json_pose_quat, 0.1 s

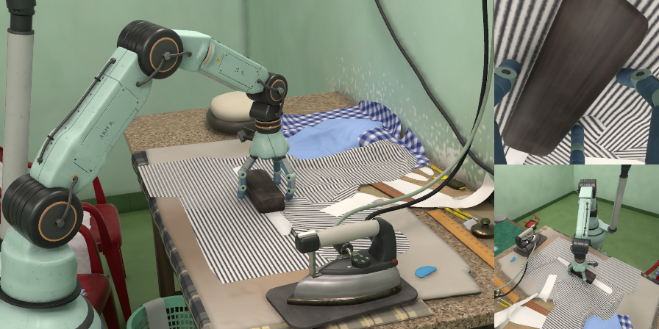R 487 245 22, 1 0 -100, 100 1 1, 108, tips 0 -75 146, 49 29 147, -46 28 147. Camera -3 -1497 799, 22 90 -37, 96 -26 -5
{"arm": {"position": [0.487, 0.245, 0.022], "rotation": [0.002, 0.705, 0.709, 0.004], "gripper": 0.108, "thumb": [0.000, -0.075, 0.146], "index": [0.049, 0.029, 0.147], "middle": [-0.046, 0.028, 0.147]}}

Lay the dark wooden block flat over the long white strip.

{"arm": {"position": [0.488, 0.245, 0.022], "gripper": 0.110, "thumb": [0.000, -0.066, 0.147], "index": [0.053, 0.030, 0.147], "middle": [-0.052, 0.031, 0.147]}}
